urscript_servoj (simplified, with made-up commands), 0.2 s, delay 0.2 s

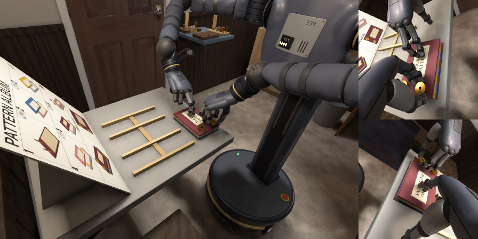R joints 95 53 -119 105 125 -39 -66, 454 -154 36, 2 5 -100, -4 100 5, 96, tips 15 -12 123, 24 106 124, 6 106 125, -10 41 66, -21 39 60. L joints 91 28 -113 122 43 -51 65, 416 -12 43, 0 1 -100, -67 74 1, 18, tips 15 -31 124, 24 -64 125, 6 -63 125, -10 -40 60, -21 -40 54. Torso joints 688. Base. Camera 800 366 451, -42 -67 -61, -86 51 4
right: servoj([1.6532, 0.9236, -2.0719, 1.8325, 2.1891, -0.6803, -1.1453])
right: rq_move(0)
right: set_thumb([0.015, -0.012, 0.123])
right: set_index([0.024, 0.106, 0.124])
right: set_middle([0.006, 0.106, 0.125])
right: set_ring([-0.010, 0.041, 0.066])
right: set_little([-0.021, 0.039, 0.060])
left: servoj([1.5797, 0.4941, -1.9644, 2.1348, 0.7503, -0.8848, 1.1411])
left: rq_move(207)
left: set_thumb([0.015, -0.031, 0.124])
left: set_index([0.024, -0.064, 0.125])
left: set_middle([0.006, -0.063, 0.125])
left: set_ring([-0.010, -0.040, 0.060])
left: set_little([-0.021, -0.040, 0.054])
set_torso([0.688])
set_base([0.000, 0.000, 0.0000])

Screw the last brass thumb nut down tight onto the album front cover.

right: servoj([1.6666, 0.8883, -2.1134, 1.8195, 2.1522, -0.6789, -1.1016])
right: rq_move(21)
right: set_thumb([0.015, -0.011, 0.124])
right: set_index([0.024, 0.105, 0.125])
right: set_middle([0.005, 0.098, 0.129])
right: set_little([-0.021, 0.039, 0.059])
left: servoj([1.7540, 0.4667, -2.1534, 2.0316, 1.1027, -0.4602, 0.5908])
left: rq_move(246)
left: set_thumb([0.016, -0.041, 0.121])
left: set_index([0.023, -0.058, 0.124])
left: set_middle([0.006, -0.057, 0.123])
left: set_ring([-0.010, -0.041, 0.057])
left: set_little([-0.021, -0.041, 0.052])
set_base([0.000, 0.000, -0.0004])
